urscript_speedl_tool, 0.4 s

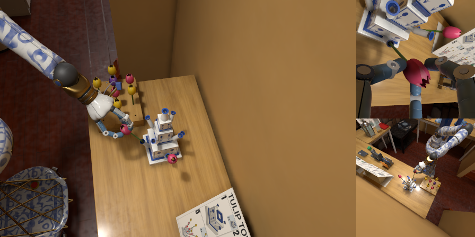R -109 812 434, 66 69 -29, 5 -43 -90, 31, tips 0 -24 146, 21 11 146, -20 12 146. Base. Camera 1794, 8 86 51, 100 -9 0

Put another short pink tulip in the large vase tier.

speedl(in_tool([-0.028, -0.036, 0.061, -0.02, 0.08, 0.05]), a=5)
rq_move(226)
set_thumb([0.000, 0.000, 0.000])
set_index([0.000, 0.000, 0.000])
set_middle([0.000, 0.000, 0.000])
set_base([0.000, 0.000, 0.000])
